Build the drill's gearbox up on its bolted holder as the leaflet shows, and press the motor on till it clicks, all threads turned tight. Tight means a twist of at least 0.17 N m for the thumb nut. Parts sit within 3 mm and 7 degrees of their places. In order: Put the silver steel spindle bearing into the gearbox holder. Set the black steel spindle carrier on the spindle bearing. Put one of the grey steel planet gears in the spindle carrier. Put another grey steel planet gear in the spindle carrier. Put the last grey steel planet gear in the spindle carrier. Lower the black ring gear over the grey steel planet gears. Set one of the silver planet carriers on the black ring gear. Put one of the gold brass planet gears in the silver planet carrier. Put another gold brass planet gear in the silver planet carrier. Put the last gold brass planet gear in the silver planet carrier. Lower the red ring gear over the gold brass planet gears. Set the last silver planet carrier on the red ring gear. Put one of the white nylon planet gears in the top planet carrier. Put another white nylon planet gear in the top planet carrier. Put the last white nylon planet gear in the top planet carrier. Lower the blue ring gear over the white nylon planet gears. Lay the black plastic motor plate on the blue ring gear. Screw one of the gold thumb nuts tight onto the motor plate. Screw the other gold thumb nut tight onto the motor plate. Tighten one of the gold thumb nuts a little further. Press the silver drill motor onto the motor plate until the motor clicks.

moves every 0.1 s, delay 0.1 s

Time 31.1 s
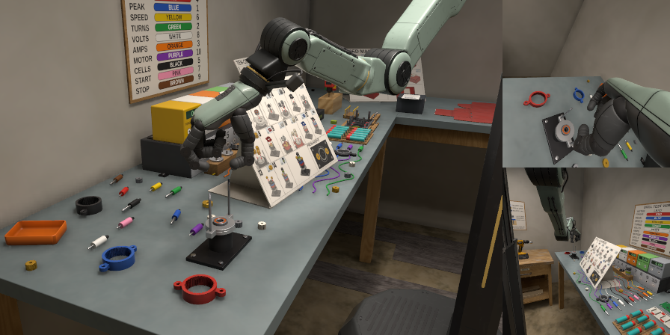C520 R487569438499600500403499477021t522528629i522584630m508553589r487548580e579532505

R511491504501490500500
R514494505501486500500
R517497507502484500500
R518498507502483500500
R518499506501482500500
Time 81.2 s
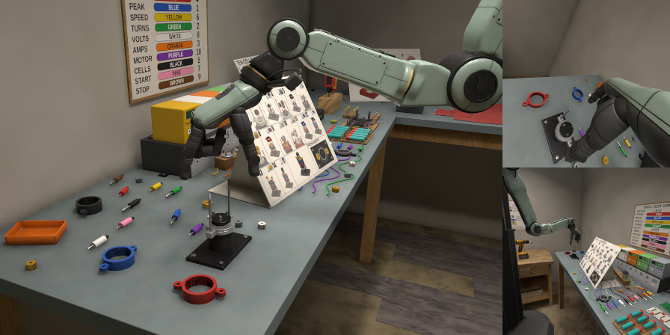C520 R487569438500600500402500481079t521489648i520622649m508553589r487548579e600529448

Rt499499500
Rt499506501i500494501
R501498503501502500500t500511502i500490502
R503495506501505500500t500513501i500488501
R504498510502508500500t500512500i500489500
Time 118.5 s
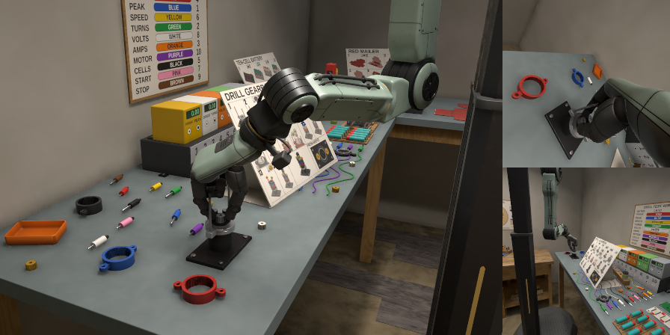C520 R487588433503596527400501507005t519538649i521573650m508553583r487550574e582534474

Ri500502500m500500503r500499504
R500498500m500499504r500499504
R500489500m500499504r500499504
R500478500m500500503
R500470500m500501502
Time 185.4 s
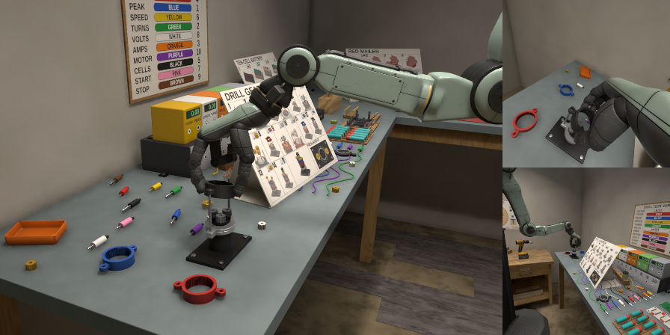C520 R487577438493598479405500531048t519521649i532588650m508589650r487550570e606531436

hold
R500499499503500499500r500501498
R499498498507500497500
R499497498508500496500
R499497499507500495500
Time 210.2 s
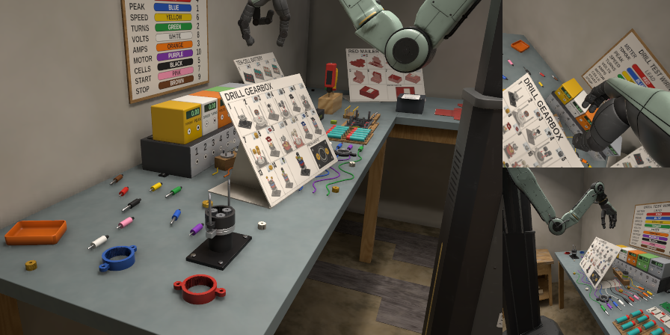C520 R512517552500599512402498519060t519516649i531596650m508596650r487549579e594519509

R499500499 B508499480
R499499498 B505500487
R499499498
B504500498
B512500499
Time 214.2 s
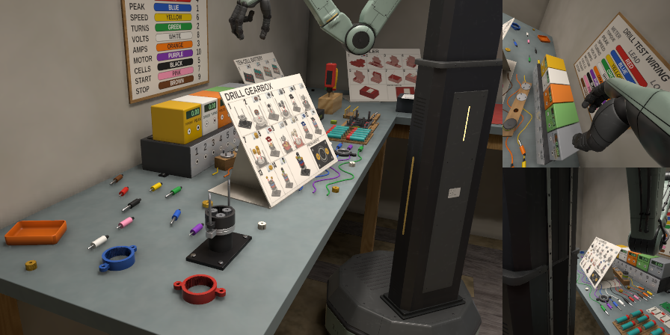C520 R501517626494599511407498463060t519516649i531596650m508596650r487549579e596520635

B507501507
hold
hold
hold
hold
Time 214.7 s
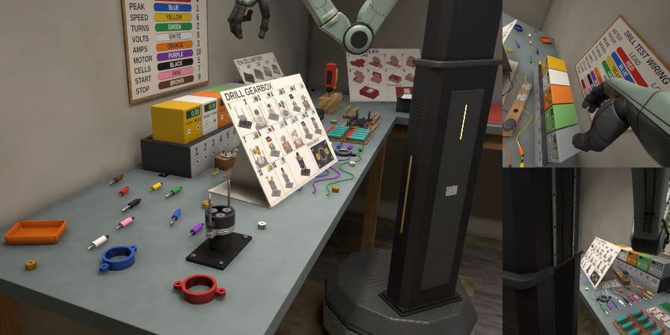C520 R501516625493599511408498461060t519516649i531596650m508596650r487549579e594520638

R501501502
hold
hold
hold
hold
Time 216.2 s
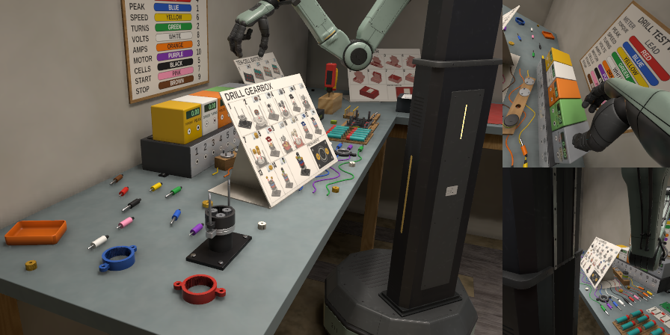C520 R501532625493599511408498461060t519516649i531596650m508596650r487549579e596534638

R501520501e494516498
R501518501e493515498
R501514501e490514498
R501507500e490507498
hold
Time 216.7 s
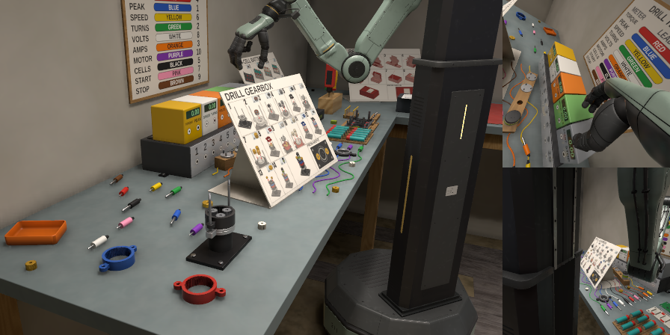C520 R501542625493599511408498461060t519516649i531596650m508596650r487549579e594545638

R502500501
hold
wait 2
Rt500498500i499503500m500497499
Rt500491501i496512501m499480489
Rt500480501i494521501m498465470
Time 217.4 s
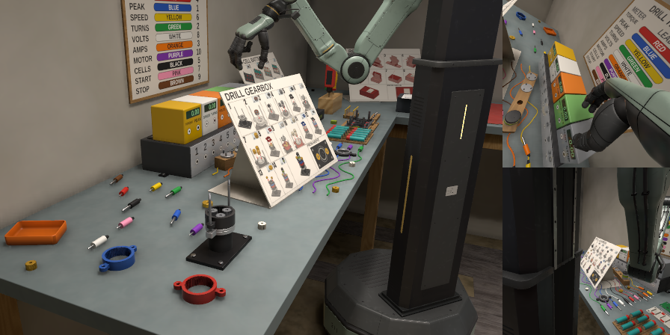C520 R501542625493599511408498461060t519516649i531596650m508595650r487549579e594545638

Rt500476499i492521499m500463451
Rt500480498i493517497m502477457
Ri494509497m502491474
hold
Rm500500493
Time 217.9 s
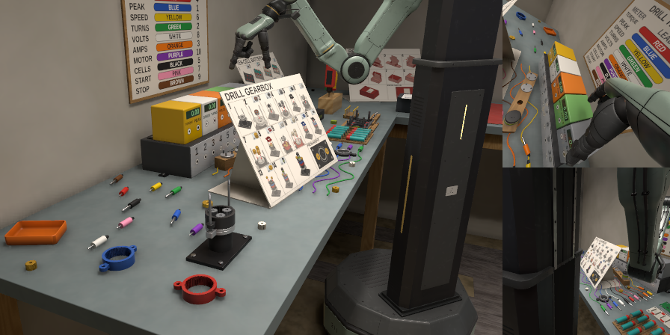C520 R501542625493599511408498461081t519488648i521624649m508553596r487549579e594545638

Ri500501500
Rt500502501i500498501
R501502496500498500500t500505502i500490502
R501504490499494500500t500508501i500488502
R500507482499490499500t500510501i500490501
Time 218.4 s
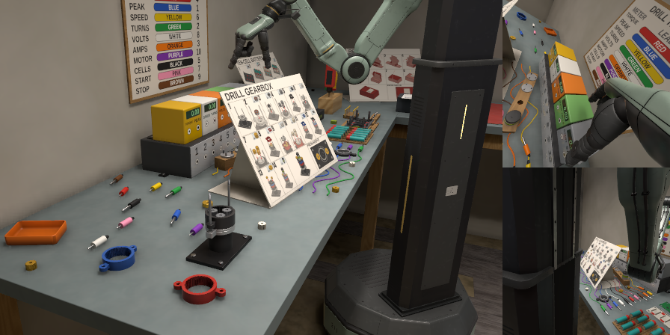C520 R501542624493599510409498459076t519490648i519618650m508553590r487549579e594545638

R500509476498488499500t500511500i500492500
R499510472498485499500t500510500i500492500
R499511469498483498500t500509499i500490499
R500511468498483498500t500509499i500490494
R500511468498483499500t500509494i500490489
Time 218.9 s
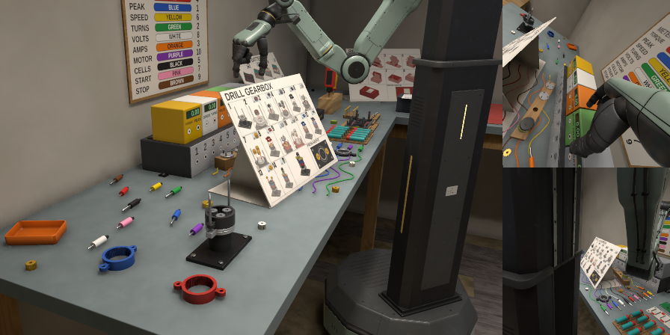C520 R500547610494600507421499438054t519505649i519605650m508553590r487549579e593544635

R499512468498483499500t501511487i502491485
R499513468498484498500t502510483i501496492
R499513468498483498500t501505489i501497492
R499513468498483498500t501504493i501497496
R499515468498484498500t500501498i501499497
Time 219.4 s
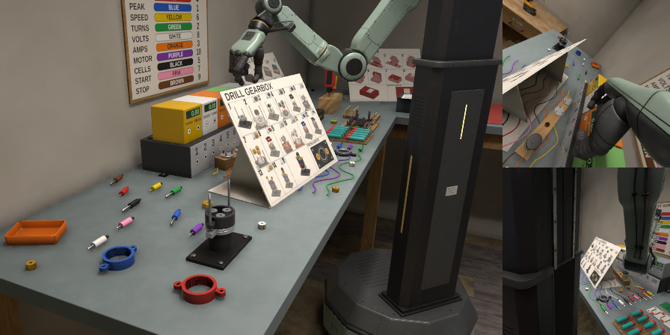C520 R499554592496600503446500416032t521521633i521592635m508553590r487549579e589541630

R499516469498484498500
R500517472499485498500i500501500
R500518477499487499500
R500521485499492500500
R501524494499497500500
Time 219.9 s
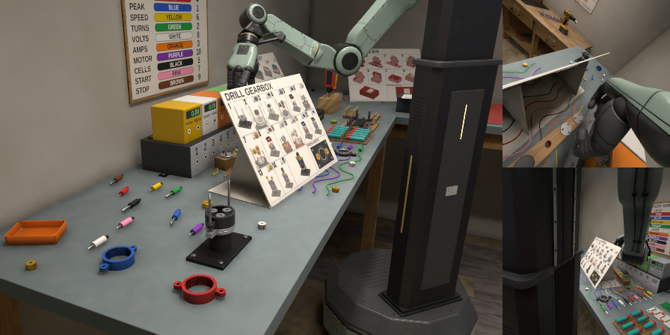C520 R498563575500600501473501404030t521522631i522591632m508553590r487549579e583536624

R502526499
R502527501
R502527501
R501526500
R501526501
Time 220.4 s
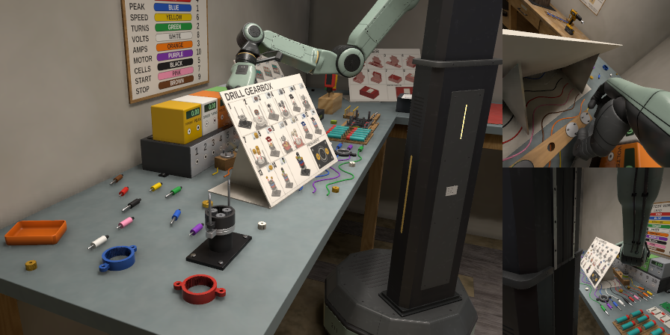C520 R498577573501600500476500403030t521522631i522591632m508553590r487549579e585538624

R502527501
R502525501
R502521501
R502514501
hold
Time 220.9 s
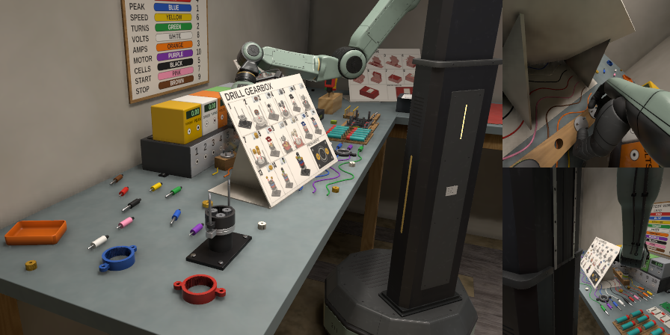C520 R498592573501600500476500403030t521522631i522591632m508553590r487549579e587539625

hold
hold
hold
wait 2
R503500501
hold
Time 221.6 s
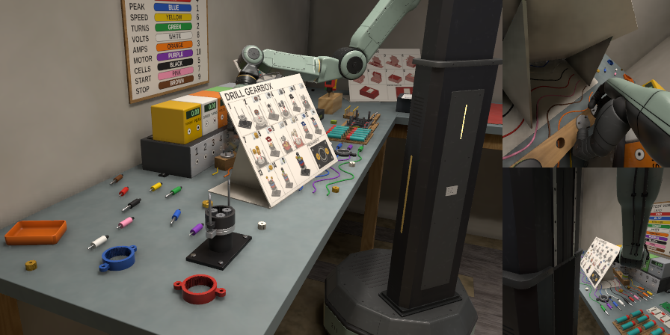C520 R499593573500600500476500403030t521522631i522591632m508553590r487549579e587539625

hold
R500501500
R494503498500499500500
R489505496500498500500
R490508496
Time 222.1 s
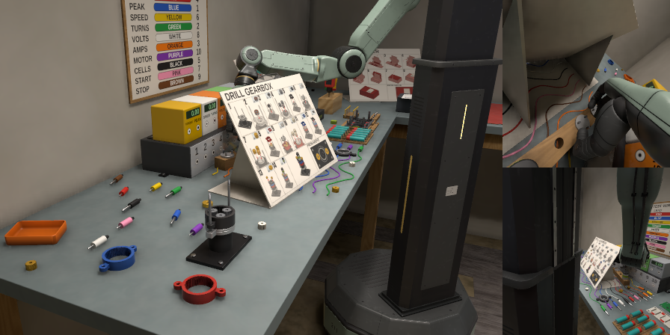C520 R496594572501600500477500403030t521522631i522591632m508553590r487549579e584537624

R495511498500499501500
R500512500
R502512501
R502513501
R502512501
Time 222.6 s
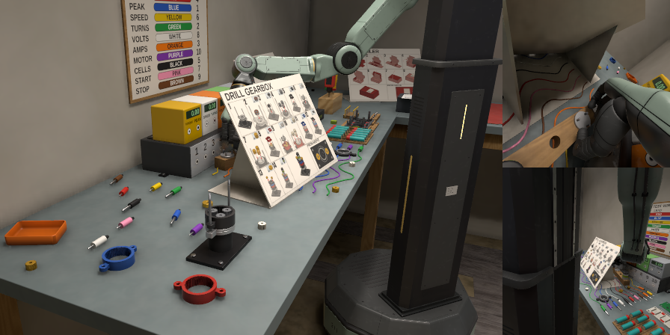C520 R494600572500600500478500402030t521522631i522591632m508553590r487549579e582535623

R502507500
hold
hold
Rt500501498i500499499
Rt501505498i501495499
Rt501508498i501492499
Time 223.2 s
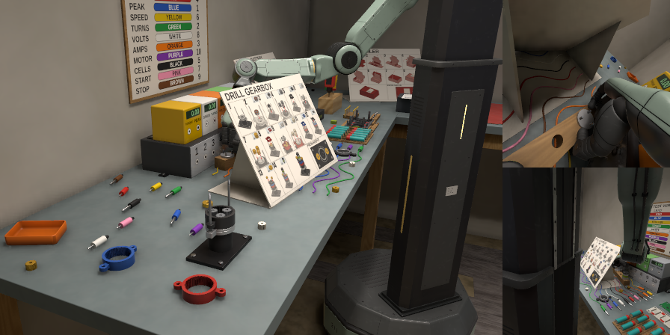C520 R494603571500600500478500402029t521523630i522590631m508553590r487549579e582535623

Rt500510500i501489500
Rt500508500i501490500
Rt500498500i500499500
Rt501501498i501497498m500500499r500500499
Rt501504497i501494496m500500496r500500496
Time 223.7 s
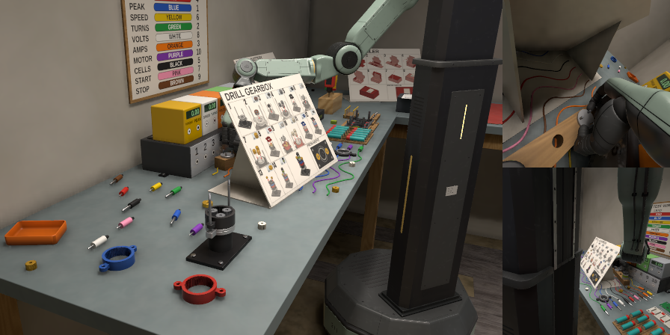C520 R494603571500600500478500402021t522527629i523582631m508553589r487549579e582535623

Rt501503498i501497498
Ri500497499m500500496r500500496
Rm500500496r500501497
R503500499t499503499i500495499m500500496r500501497
R505500498t499505498i501493498m500500496r500501497
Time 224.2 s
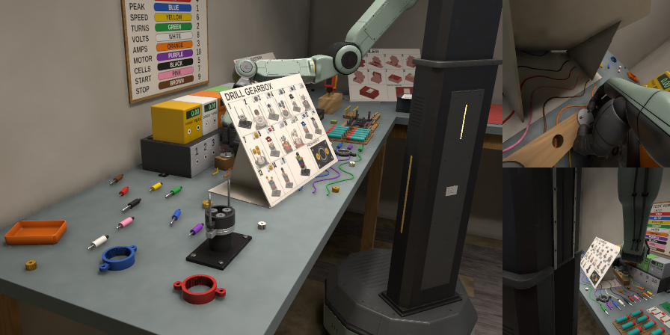C520 R494603571500600500478500402020t523528629i523582630m508553583r487549574e582535623

R507500497
R507500496t500507498i501491498m500500497r500501498
R507500496
R507500497t501508497i502490497m500501498r500501498
R508501497
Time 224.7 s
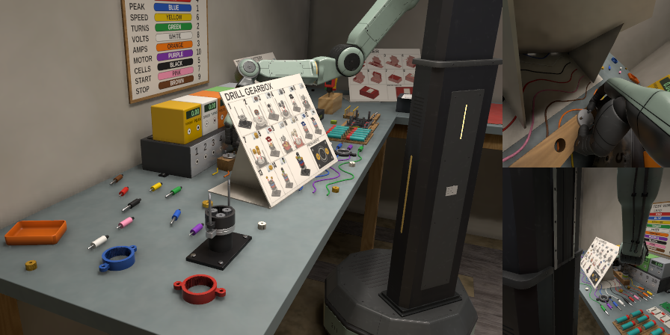C520 R497602569500600500478500402020t522528629i523582631m508553579r487551570e585537623

R507501497t501509497i502490496m500501498r500501498
R505501499
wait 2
Rt501507498i501492497m500500499r500500499
Rt500502499i500497499m500500499r500500499
Rt500499500i500501500m500500501r500500501
Rm500500501r500500501
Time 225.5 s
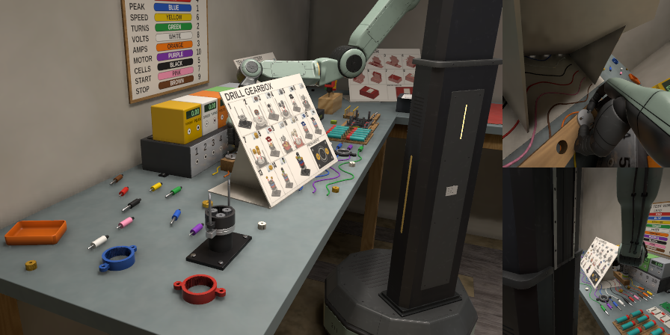C520 R498602569500600500478500402020t521528629i523582631m508554576r487552568e586538623

Rt500498500i500501500
Ri500501500
Rt500496500i500504500
Rt500495500i499508500m500499503r500499503
Rt501497500i499508500m500499507r500497507
Ri499506499m500500507r500497508
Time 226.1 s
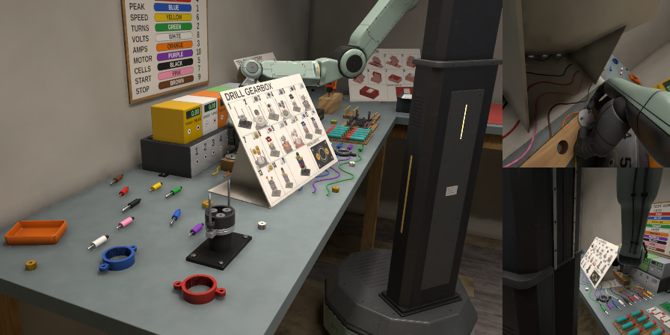C520 R498603568500600500478500402027t521524629i523586631m508554578r487552569e586538623

R502500500t501501499m500500507r500499506
R502500500500495500500m500499506r500499504
R501499500500490500500i500498500r500500503
R500499500500488500500
R501499500500489500500i500497500m500500501r500500501
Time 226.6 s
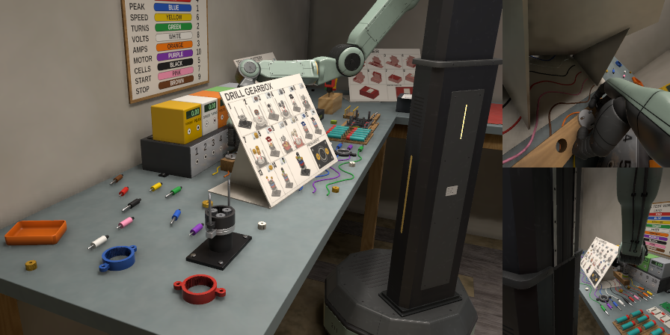C520 R498603568500600500486500401029t522523628i522592630m508552588r487548579e583536622

R502499501500494500500
R503499501500498500500
hold
hold
Rt500501500i500499500
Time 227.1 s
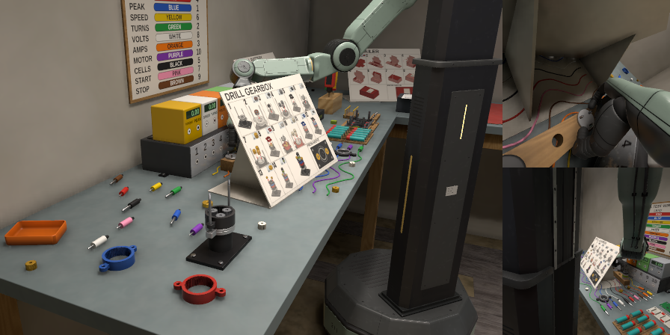C520 R498603568500600500496500400028t522523628i522589630m508552589r487548580e580533621

Rt500504500i501495500
R502499501t500508500i501492500
R502499501t500510500i501490500
Rt500505500i500501500
Rt500500499i500500499m500500499r500500499
Rt500504498i500497498m500500496r500500496
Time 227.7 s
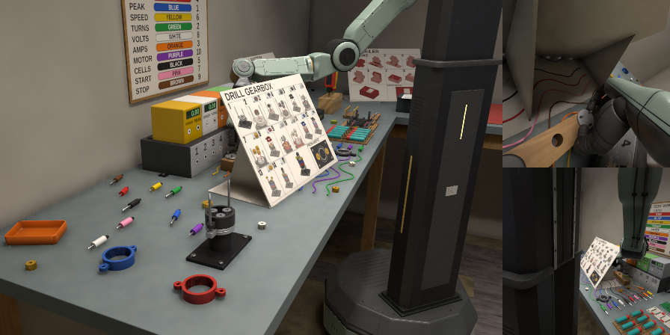C520 R498602568500600500496500400020t522529629i523583630m508552589r487548580e579533621

Rt501506497i501493497
Ri501494498m500500496r500500496
Rt500509497i501492498m500500496r500500497
Rm500500496r500500497
R502498500m500500496r500500497
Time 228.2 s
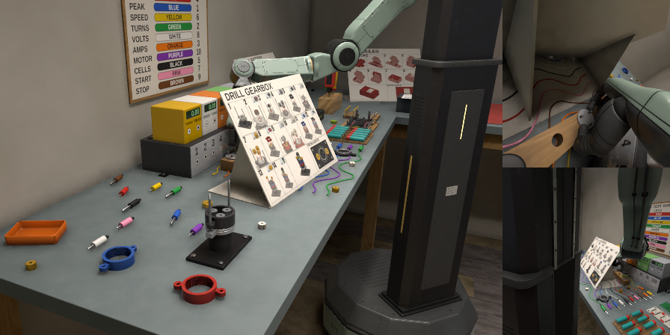C520 R498602568500600500496500400019t523529629i523583630m508552583r487549574e579532621

R502497500m500500496r500501497
R502495500t500508498i501493498m500500496r500501497
R502494500t500508497i501492497m500500497r500501497
Rt501509497m500501497r500501497
Rt501506498i501494498
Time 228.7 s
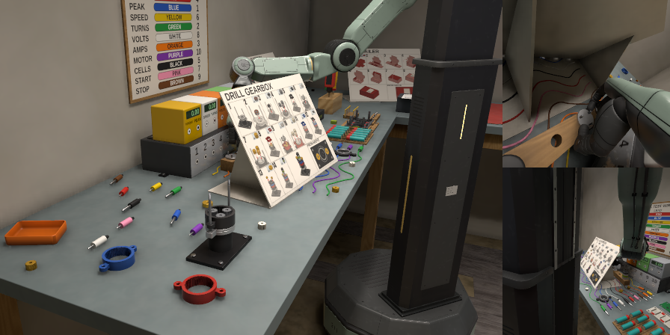C520 R498601568500600500496500400019t522529629i523582630m508552577r487550569e580533621

Rt501505498i501495498m500502498r500501498
Rt500506498i501494498r500502499
R502498501t500504498i501496498
R502493501
R502486501m500499501r500500501
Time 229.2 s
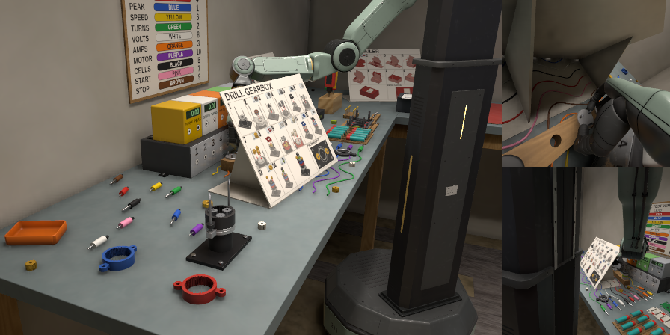C520 R498601568500600500496500400020t523529629i523582630m508554575r487552567e580533621

R502480501i500496499
R502474501
R502466500
R501459500t500504499i501494498
R501456501t500505498
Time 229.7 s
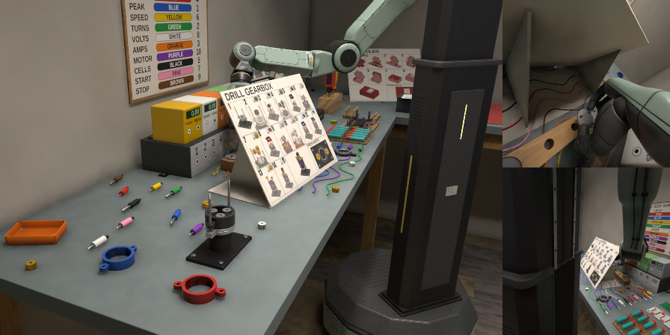C520 R498585568499600500496500400020t523529629i523583631m508553576r487552568e580533622

R501455501t500506498i501493497r500500499
R501458501500501499500t500507498i501492497m500501500
R500462503500502499500t500508497i501491496
R498469510500506500500
R496474517500511500500t501510497i502490496
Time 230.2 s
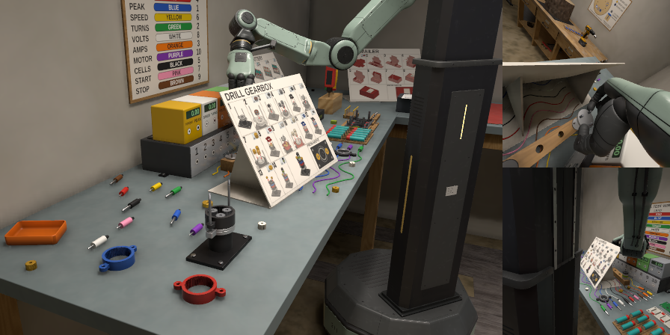C520 R498564569500600500495500400020t522529629i523583631m508554576r487552567e578531621

R496478522500515499500
R495479524500517499500
R495480525500517500500
R495481524500517500500
R494483524500518500500
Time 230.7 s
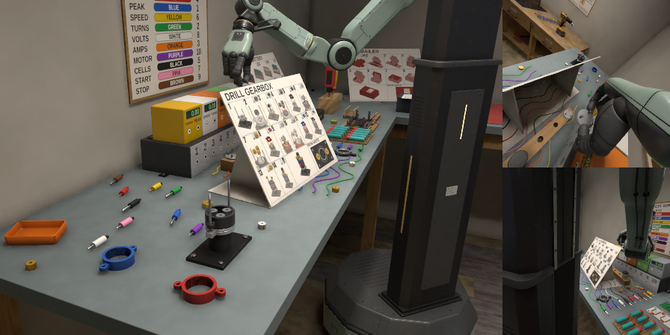C520 R494551580500600500467500406020t522529629i523582631m508554576r487552567e578532626

R494483525500518500500
R494483525500517500500
R494484524501517500500
R495485522501516500500
R496487521500514500500
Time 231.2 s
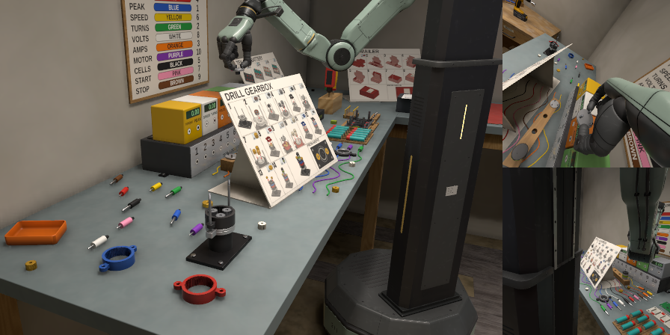C520 R490542594500600500437500422020t522529629i523582631m508554576r487552567e579533630

R497490516500511500500
R498493511501507500500
R500497506501504500500
R501499502
hold
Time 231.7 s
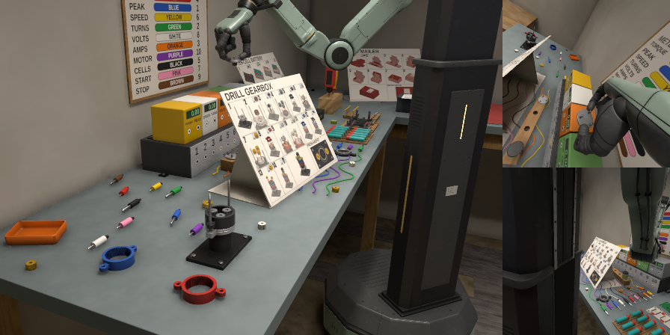C520 R488537601500600500424500435020t522529629i523582631m508554576r487552567e578533632

hold
B499500499
B494500493
B484500483
B473500475
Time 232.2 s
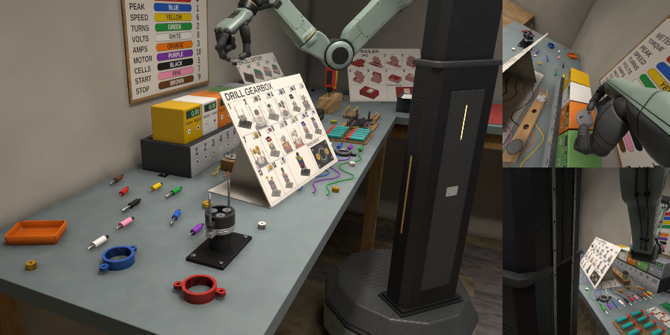C520 R488537605500600500422500438020t522529629i523582631m508554576r487552567e578533632

B464500471
R503499497 B456501463
R502500499 B451501455
B449501452
B450501451
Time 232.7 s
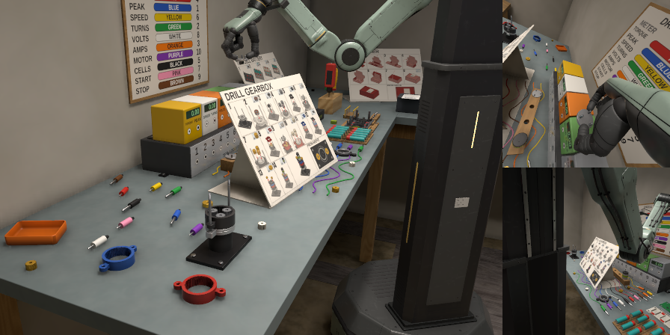C520 R494537611500600500412500452020t522529629i523582631m508554576r487552567e587533625

B453500453
B458500458
B465500462
B475499472
B487499486
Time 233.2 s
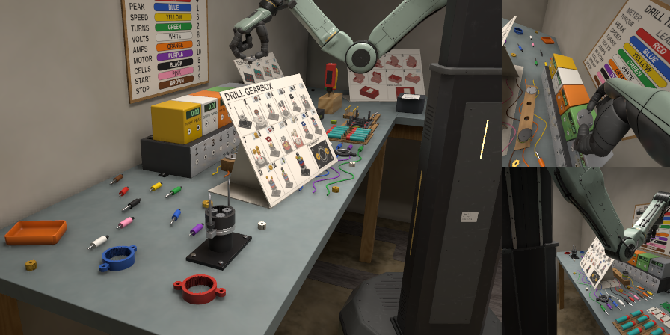C520 R501537615500600500405500468020t522529629i523582631m508554576r487552567e595533613

R500501501 B495499494
B494499497
B486499498
R502499498 B477499499
B469499499
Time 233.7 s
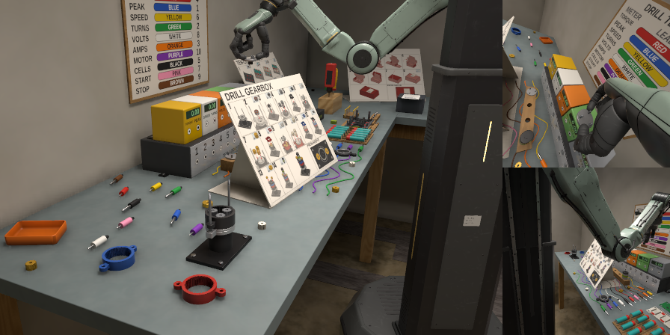C520 R501537611500600500405500469020t522529629i523582631m508554576r487552567e596533604

B462499499
B456499499
B451499499
B446499499
B443499499
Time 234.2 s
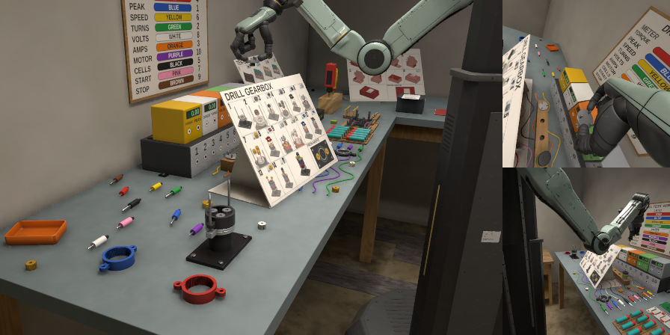C520 R501537588500600500405500469020t522529629i523582631m508554576r487552567e594531585

B441499499
B439499498
R504497500500500501500 B439499498
B441499498
B443499498
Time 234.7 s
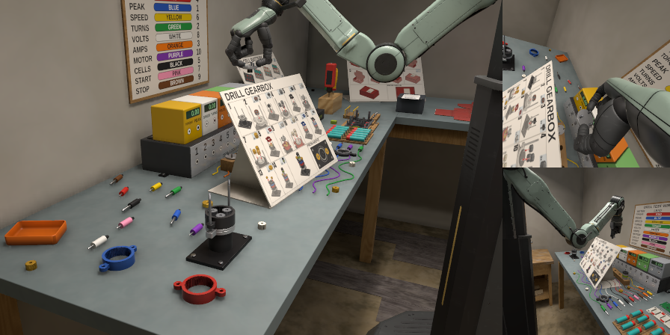C520 R500537553500600500405500469020t522529629i523582631m508554576r487552567e593531552

B446500497
B451500497
B457500499
B463500499
B470500499
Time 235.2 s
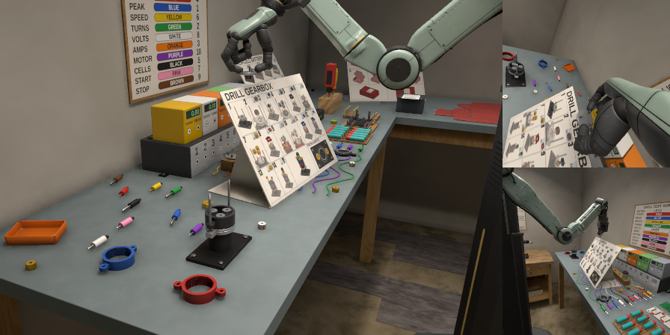C520 R499537526500600500405500469020t522529629i523582631m508554576r487552567e592531523

B478500499
B486500499
hold
B499500505
B500500515
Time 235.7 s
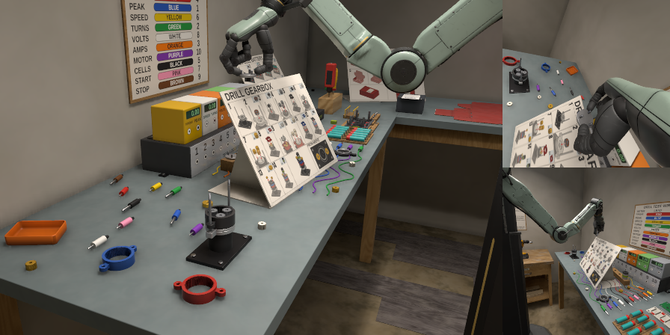C520 R499537518500600500405500469020t522529629i523582631m508554576r487552567e592531512

B499500525
B499500533
R500499497 B498500540
B497500546
B497500552
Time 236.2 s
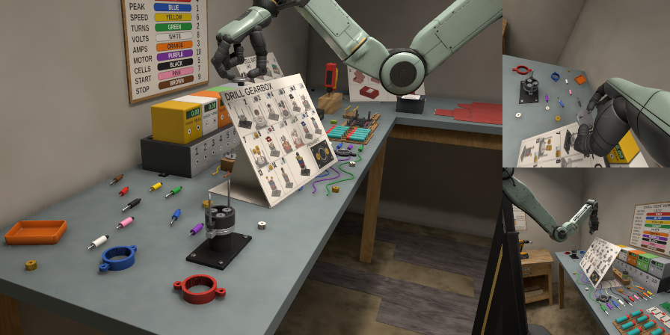C520 R495537498500600500409500459020t522529629i523582631m508554576r487552567e588531505

B498500556
R500500499 B497499560
B497499563
B497499563
B497499562
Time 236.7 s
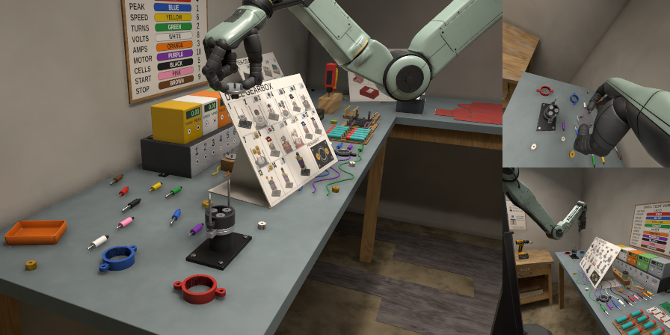C520 R494537454500600500422500437020t522529629i523582631m508554576r487552567e582531483

R501499500 B497499560
B497499557
B497499553
B498499546
B499499539
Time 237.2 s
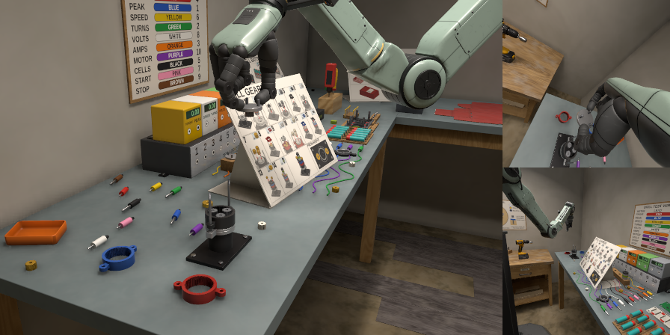C520 R502537417500600500437500422020t522529629i523582631m508554576r487552567e582531465

R500500502 B499499532
B499499524
R500499501 B499499514
R500499502
hold
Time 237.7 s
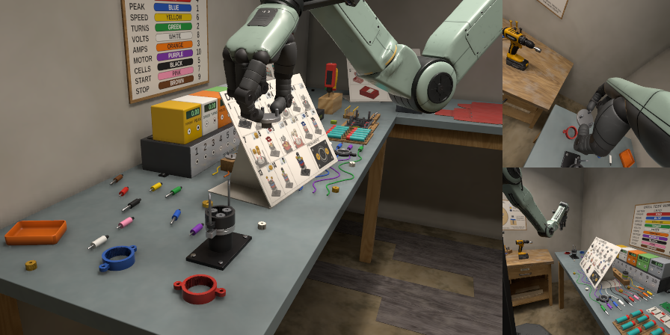C520 R506537405500600500444500417020t522529629i523582631m508554576r487552567e583532458

hold
hold
hold
hold
R497504504500503500500 B500500500
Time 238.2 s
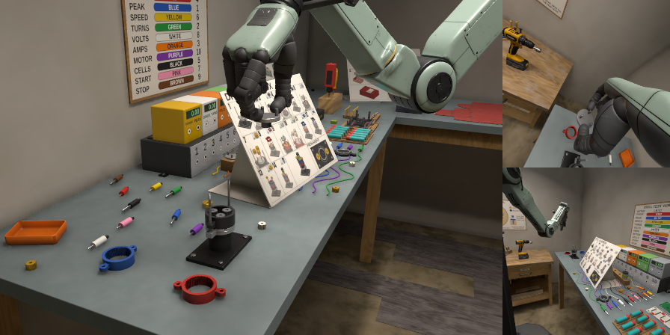C520 R506537406500600500444500417020t522529629i523582631m508554576r487552567e583532459

R493509510500508500500
R490515515500512500500
R487520518500514500500
R485523520500516500500
R485524521500517501500
